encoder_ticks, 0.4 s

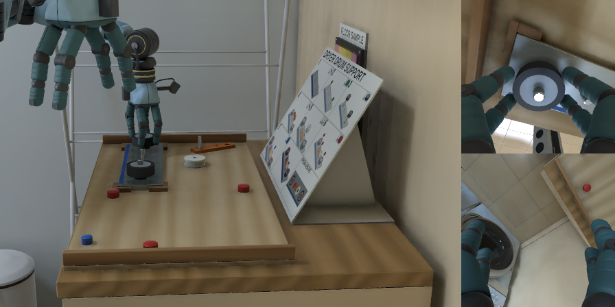R joints 119 -8 -120 31 -47 99 125, 569 -20 305, 0 0 -100, 0 100 0, 112, tips 19 -66 131, 19 66 131, -19 66 131, -19 -66 131. L joints 83 127 -100 111 -92 73 -51, 201 582 48, 0 0 -100, 82 -57 0, 51, tips 19 34 131, 19 -33 131, -19 -34 131, -19 34 131. Torso joints 735. Base. Camera 1146 -657 473, -47 83 -29, 87 50 1
3401,1957,681,2401,1513,3173,3466,112,19,-66,131,19,66,131,-19,66,131,-19,-66,131,2987,3495,911,3313,1006,2884,1469,51,19,34,131,19,-33,131,-19,-34,131,-19,34,131,735,0,0,2048

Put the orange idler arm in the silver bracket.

3399,1956,681,2400,1512,3172,3466,112,19,-66,131,19,66,131,-19,66,131,-19,-66,131,3005,3471,984,3276,1031,2970,1463,52,19,33,131,19,-34,131,-19,-34,131,-19,34,131,736,0,0,2048
